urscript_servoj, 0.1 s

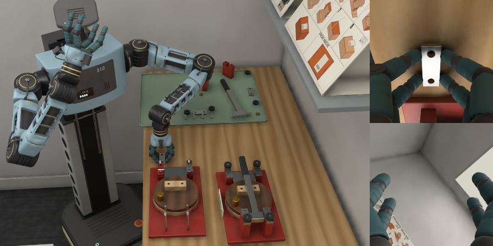R joints 65 28 -26 111 -1 29 120, 350 -68 679, -26 60 75, 29 -70 66, 99, tips 19 -58 131, 19 58 131, -19 58 131, -19 -58 131. L joints 76 52 -97 125 72 -80 -48, 362 157 15, 0 0 -100, 53 85 0, 21, tips 19 18 132, 19 -19 131, -19 -19 132, -19 19 131. Torso joints 729. Base. Camera 1540 -517 1282, -65 43 -63, 56 83 0
servoj([1.1406, 0.4824, -0.4461, 1.9412, -0.0094, 0.5017, 2.0887]) # right
rq_move(28) # right
set_thumb([0.019, -0.058, 0.131]) # right
set_index([0.019, 0.058, 0.131]) # right
set_middle([-0.019, 0.058, 0.131]) # right
set_ring([-0.019, -0.058, 0.131]) # right
servoj([1.3256, 0.9146, -1.6966, 2.1750, 1.2576, -1.3959, -0.8317]) # left
rq_move(206) # left
set_thumb([0.019, 0.018, 0.132]) # left
set_index([0.019, -0.019, 0.131]) # left
set_middle([-0.019, -0.019, 0.132]) # left
set_ring([-0.019, 0.019, 0.131]) # left
set_torso([0.729])
set_base([0.000, 0.000, 0.0000])

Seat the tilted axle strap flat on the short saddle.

servoj([1.1417, 0.4817, -0.4467, 1.9392, -0.0096, 0.5024, 2.0888]) # right
set_middle([-0.019, 0.057, 0.131]) # right
servoj([1.3217, 0.9148, -1.6988, 2.1727, 1.2561, -1.3906, -0.8324]) # left
rq_move(242) # left
set_thumb([0.019, 0.012, 0.130]) # left
set_index([0.019, -0.011, 0.129]) # left
set_middle([-0.019, -0.009, 0.129]) # left
set_ring([-0.019, 0.009, 0.128]) # left
